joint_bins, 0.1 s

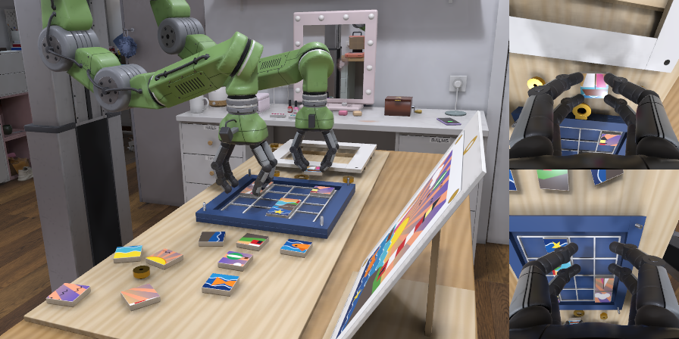R joints 8 -7 55 61 126 141 -63, 510 -252 80, 0 1 -100, -100 -2 0, 43, tips 18 -30 146, 18 30 147, -18 30 146, -18 -30 146. L joints -17 22 24 56 134 128 -22, 575 43 46, 0 0 -100, 99 10 0, 28, tips 18 21 146, 18 -23 146, -18 -23 146, -18 24 147. Torso joints 790. Base. Camera 884 -1132 400, -36 89 -29, 93 36 -3

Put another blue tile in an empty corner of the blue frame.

140 141 121 119 133 121 120 88 128 128 128 128 128 128 128 128 128 128 128 128 124 127 132 129 124 134 127 27 128 126 128 128 129 127 128 129 127 128 127 127 128 128 128 128
